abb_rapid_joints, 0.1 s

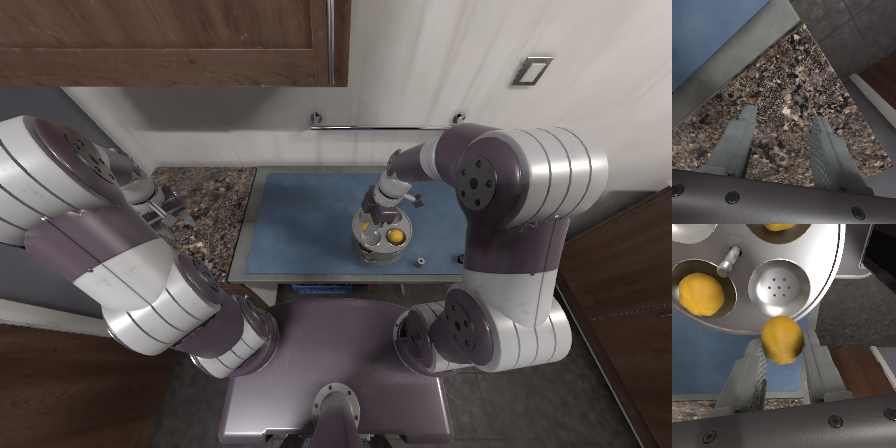R joints -8 -1 30 109 21 45 -109, 359 -89 1101, -4 25 -97, -98 -20 -1, 35. L joints 41 9 11 110 0 44 0, 332 427 1133, 7 5 -100, -67 74 0, 50. Torso joints 791. Base. Head 0 57. Camera 11 1 1653, 54 0 -84, 0 -100 0
T_ROB_R: MoveAbsJ [-7.9,-1.2,29.9,109.1,21.4,44.6,-109.3], vmax, fine, tool0;
T_ROB_R: g_MoveTo 35.1;
T_ROB_L: MoveAbsJ [41.3,9.3,11.5,110.0,0.3,44.4,0.4], vmax, fine, tool0;
T_ROB_L: g_MoveTo 49.5;
Set_torso [790.9];
Set_base [0.0,0.0,0.0];
Set_head [0.1,57.4];

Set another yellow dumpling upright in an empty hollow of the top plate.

T_ROB_R: MoveAbsJ [-7.4,-0.5,30.5,108.9,21.6,44.0,-110.6], vmax, fine, tool0;
T_ROB_R: g_MoveTo 33.8;
Set_head [0.3,57.4];
